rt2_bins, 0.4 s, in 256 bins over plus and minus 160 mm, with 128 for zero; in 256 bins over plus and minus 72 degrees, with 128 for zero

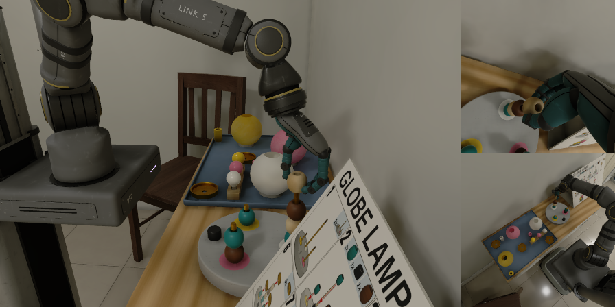R 525 -154 161, -21 13 -97, 82 -52 -24, 27, tips 12 19 104, 17 58 105, 3 58 105. Base. Camera 479 -659 410, -12 92 -38, 99 12 -3

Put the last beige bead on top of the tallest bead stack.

0 128 128 113 128 128 128 216 128 129 127 129 127 128 128 127 128 128 128 128
